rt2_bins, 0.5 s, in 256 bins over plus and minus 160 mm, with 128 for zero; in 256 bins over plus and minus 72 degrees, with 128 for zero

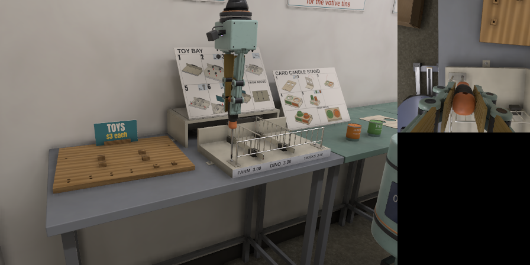R 533 -343 218, 0 0 -100, -12 -99 0, 31. Base. Camera 1001 391 411, -41 -86 -31, -90 43 0

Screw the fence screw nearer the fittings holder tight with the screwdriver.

0 129 131 128 127 127 206 223 128 128 128
